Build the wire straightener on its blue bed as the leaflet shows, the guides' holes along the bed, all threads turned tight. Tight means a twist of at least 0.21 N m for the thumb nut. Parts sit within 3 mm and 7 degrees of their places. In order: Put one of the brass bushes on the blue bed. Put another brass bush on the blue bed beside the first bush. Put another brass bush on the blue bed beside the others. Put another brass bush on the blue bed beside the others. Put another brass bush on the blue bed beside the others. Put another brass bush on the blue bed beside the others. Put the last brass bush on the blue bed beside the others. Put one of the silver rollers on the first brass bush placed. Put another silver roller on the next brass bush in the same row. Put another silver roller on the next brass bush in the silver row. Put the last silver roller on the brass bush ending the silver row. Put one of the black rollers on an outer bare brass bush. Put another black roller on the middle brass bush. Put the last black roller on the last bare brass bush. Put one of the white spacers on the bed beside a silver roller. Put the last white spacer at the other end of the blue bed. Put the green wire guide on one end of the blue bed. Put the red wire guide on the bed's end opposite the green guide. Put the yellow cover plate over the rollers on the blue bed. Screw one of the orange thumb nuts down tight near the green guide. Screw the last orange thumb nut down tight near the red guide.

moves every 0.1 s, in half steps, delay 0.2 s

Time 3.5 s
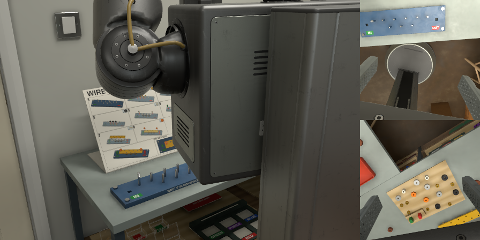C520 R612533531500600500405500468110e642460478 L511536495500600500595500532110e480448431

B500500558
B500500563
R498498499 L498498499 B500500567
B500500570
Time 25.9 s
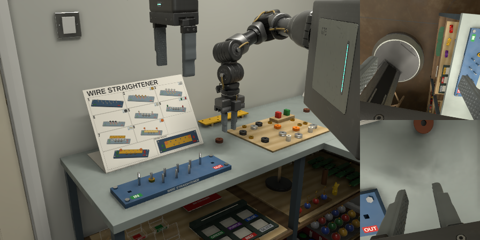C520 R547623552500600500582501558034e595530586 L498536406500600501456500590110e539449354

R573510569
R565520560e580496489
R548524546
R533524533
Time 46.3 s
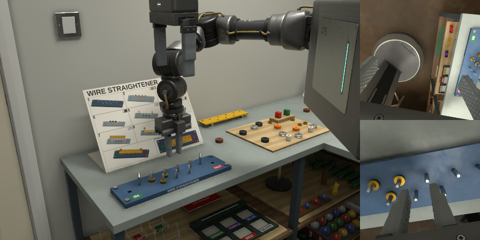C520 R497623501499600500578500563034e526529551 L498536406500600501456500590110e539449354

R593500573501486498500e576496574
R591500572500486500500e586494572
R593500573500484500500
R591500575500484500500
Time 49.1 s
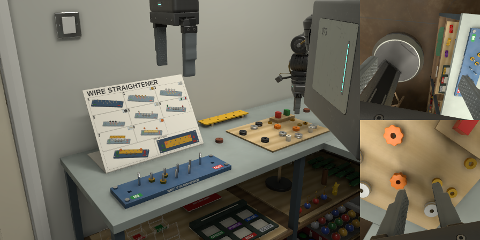C520 R626625603500600500518500598034e659521565 L498536406500600501456500590110e539450354

R511508509
hold
hold
hold
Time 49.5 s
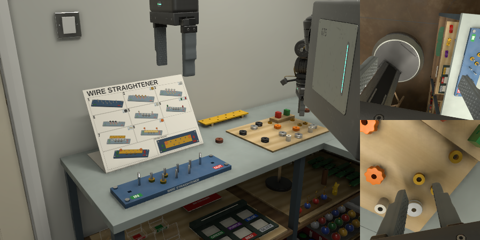C520 R631628607500600500518500598034e658522566 L498536406500600500456500590110e539450355

R498512499
R500524497
R497540497
R500548497
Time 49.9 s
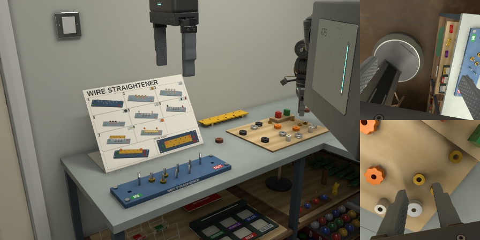C520 R631630607500600500518500598034e658524566 L498536406500600500456500590110e539450355

R498544499e493534505 Le500498500
R500532500
R500520500
R501512498
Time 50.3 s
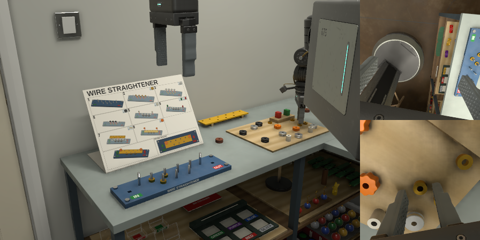C520 R630638607500600500518500598034e657530567 L498536406500600500456500590110e539449355

R500506497
hold
R500500500
R500498500500500500475
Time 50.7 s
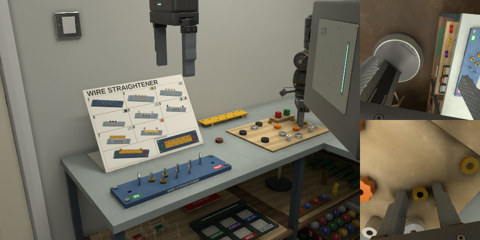C520 R630641606500600500518500598034e656531568 L498536406500600500456500590110e539449355

hold
hold
R500500500
hold
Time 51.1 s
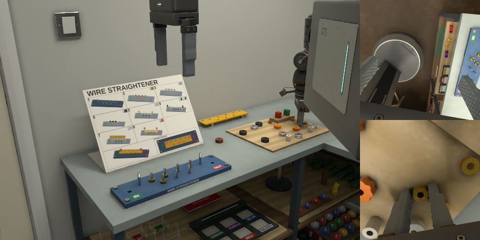C520 R630641607500600500518500598019e656531568 L498536406500600500456500590110e539449355

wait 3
R500482500
R500462500
R500436497
R494422495e517452486
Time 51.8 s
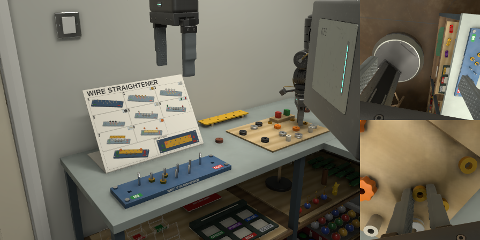C520 R630637607500600500518500598018e657528567 L498536406500600500456500590110e539449355

R471428478500504500500
R446450462500508500500
R420474446500512500500
R409490437498514499500e483510514
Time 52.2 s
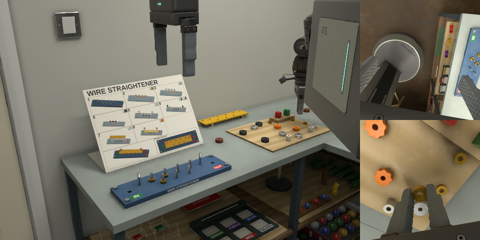C520 R625624603500600501520499598018e659520565 L498536405500600500456500590110e539449355

R402498430499516502500
R402500430499516502500
R400500429499516502500
R402500427500514500500
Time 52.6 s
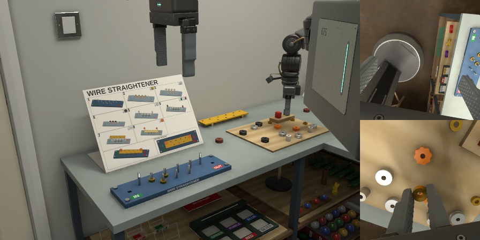C520 R606622590500600500531500595018e654522569 L498536406500600500456500590110e539449355

R403500429500514500500e428518542
R403500429498516499500e417524543
R406500428498516499500
R406500426500516500500
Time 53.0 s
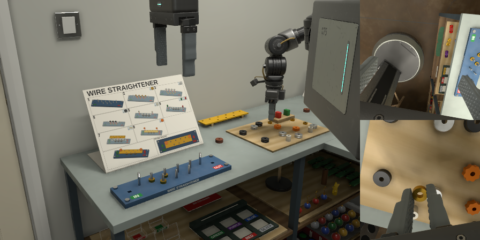C520 R586623575500600500540500591018e640526577 L498536406500600500456500590110e539449355

R406500426499516502500
R407500424499516502500
R410500424500516500500
R410500424500516500500
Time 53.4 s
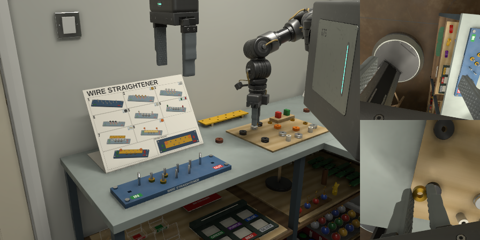C520 R567623560500600500550500587018e616529585 L498536406500600500456500590110e540450355

R408500423500516500500e352516498
R410498421500516500500e353508488
R411498420500516500500
R412500418499516502500
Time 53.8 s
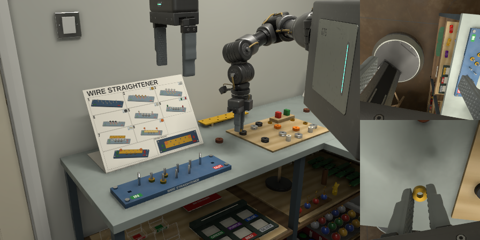C520 R548623545500600500559500581018e586532585 L498536406500600500456500590110e539449355

R415500415497516500500e364494453
R418500415498516499500e363480442
R418498415500516500500e369478432
R419498413500516500500
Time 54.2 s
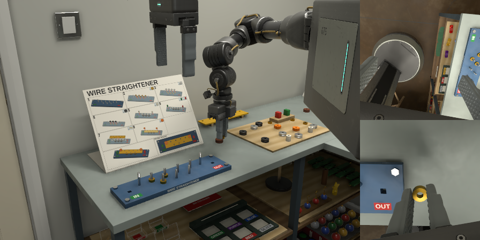C520 R530623528500600500568500573018e558531576 L498536406500600500456500590110e539449355

R420498412500516500500
R420500412499516502500e401486416
R422500413500516503500e409478413
R420498415500516503500
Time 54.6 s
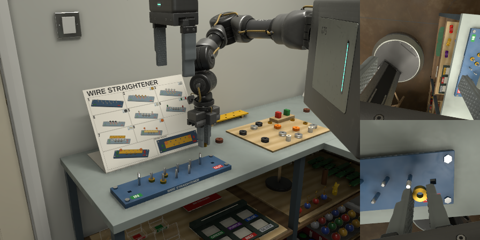C520 R514623510501600500576500565018e535529560 L498536406500600500456500590110e539449355

R428504418500512500500
R437508429500508500500
R451510446
R467510464499502502500
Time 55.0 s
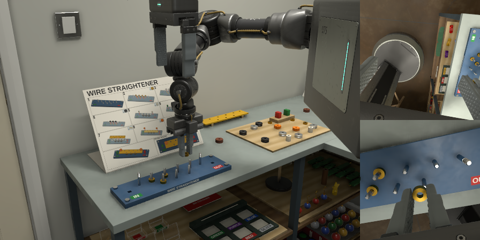C520 R499624493500600500581499558018e521528543 L498536405500600500456500590110e539449355

R481506482
hold
hold
hold
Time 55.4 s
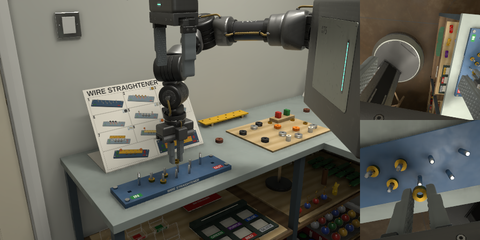C520 R494625489500600500582500557018e517530538 L498536406500600500456500590110e539449355

hold
R503510500
R503522500
R500528500
R499526502
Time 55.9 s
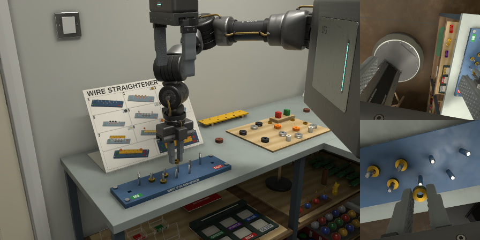C520 R494626489500600500582500557018e517531538 L498536406500600500456500590110e539449355

R500526500
R501526498
R500530500
R502536501
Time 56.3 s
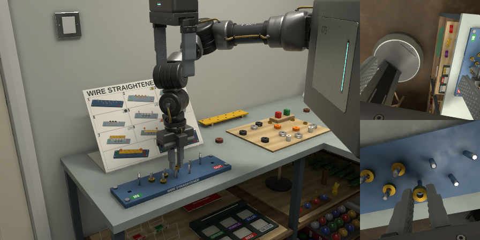C520 R494632489500600500582500557018e517535537 L498536406500600500456500590110e539449355

R500530500
R500520500
R500508500
hold
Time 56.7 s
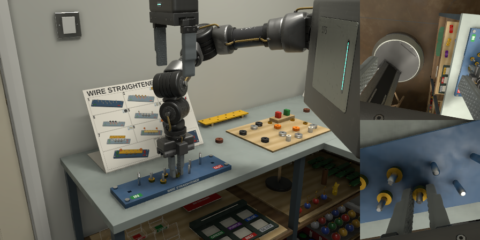C520 R494638489500600500582500557018e517539536 L498536406500600500456500590110e539449354

hold
R500500500500502500510
R500500500500502500507
hold
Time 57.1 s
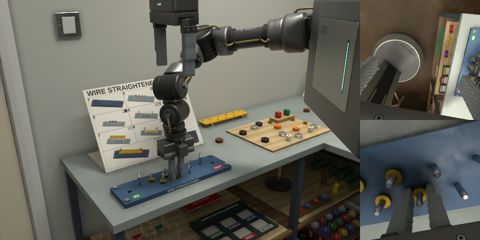C520 R494639489500600500582500557018e517540536 L498536406500600500456500590110e539449355

hold
R500490500e495486496
R500474500
R501452498
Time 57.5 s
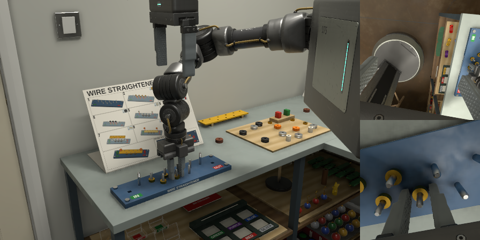C520 R494638489500600500582500557025e517539536 L498536406500600500456500590110e539449355

R501432498
R511430512
R528448532
R553470555501500498508
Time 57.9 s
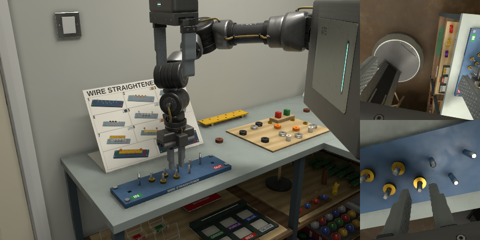C520 R495626489499600500582501557025e518531539 L498536405500600501456500590110e539449355

R570488575
R580498585
R586502588
R584500587e586496588
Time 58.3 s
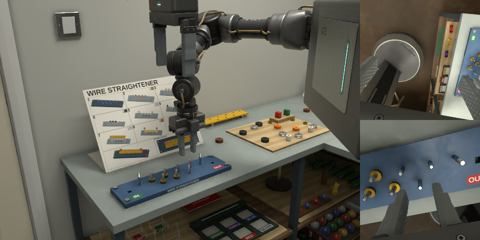C520 R508623503500600500582500557033e528528553 L498536406500600501456500590110e539449355

R584500584e591496582
R585500585e600498577
R584500584
R585500585
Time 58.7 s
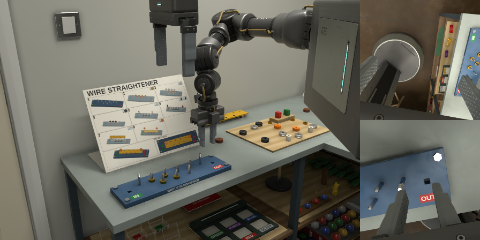C520 R525623520500600500582500557033e547528570 L498536406500600501456500590110e539449354

R585500585
R587500583
R585500582
R588500582
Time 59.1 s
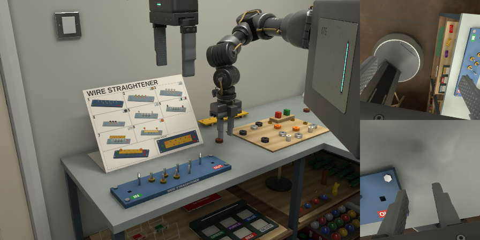C520 R542623537500600500582500557033e574529582 L498536406500600500456500590110e539449354

R589500583
R589500580500500500500
R589500578
R590500576e637492480
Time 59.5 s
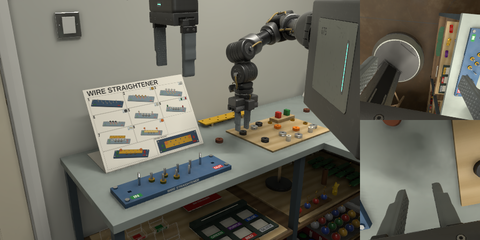C520 R560623554500600500582500557033e606531586 L498536406500600501456500590110e539449354

R592500577e621472474
R592498577e609466467
R593498576e603474461
R593500573e599484458
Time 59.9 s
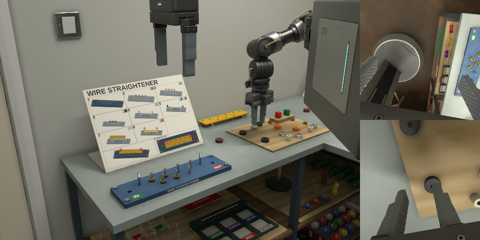C520 R579623570500600500582500557033e633527580 L498536406500600501456500590110e539449355

R595500570e583484457
R598500570e572486458
R599500568e563490459
R598500567
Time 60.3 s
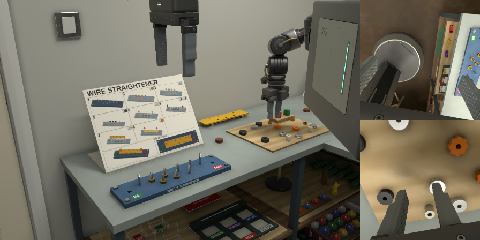C520 R599623585500600500582500557033e650524572 L498536406500600500456500590110e539449355

R598500567
R598498570
R599502568e524494481
R591508563
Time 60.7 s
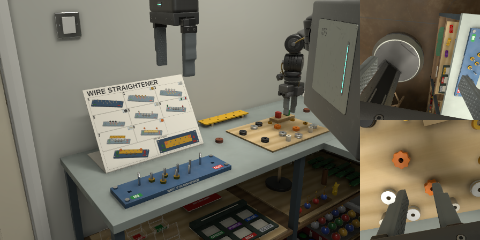C520 R619623598500600500582500557033e659521565 L498536406500600501456500590110e539449355

R580518554
R560524543
R542526530
R526520519
